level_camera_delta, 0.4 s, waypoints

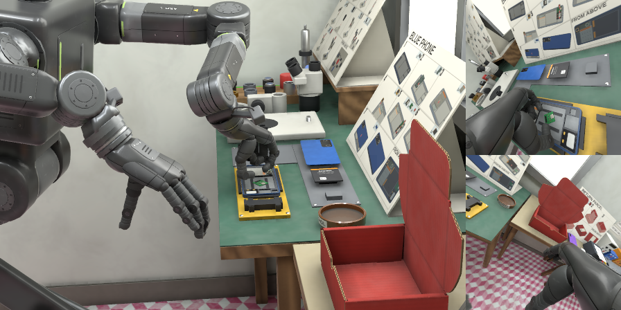R -125 461 972, 0 100 0, 99 0 -15, 96, tips 15 -12 123, 21 106 124, 4 106 125, -13 107 122, -28 104 102. L 25 554 1370, 0 100 0, -70 0 -72, 15, tips 18 -26 107, 17 -68 108, 6 -44 74, -10 -40 66, -21 -39 60. Base. Camera 1329, -2 35 94, 100 5 0

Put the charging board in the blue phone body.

R500500500 L502504500500505500501t500500499i500500500m500500499r500500500l500500500 B500500500
